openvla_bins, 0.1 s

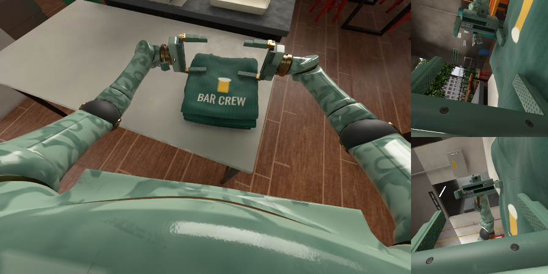R 142 -284 506, -96 -22 15, 5 42 91, 110. L -7 -304 516, 100 0 3, -3 41 91, 110. Base. Head 8 66. Camera 486, 0 -41 -91

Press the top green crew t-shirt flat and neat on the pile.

128 129 129 128 128 128 255 128 129 130 128 128 128 255 128 128 128 128 128
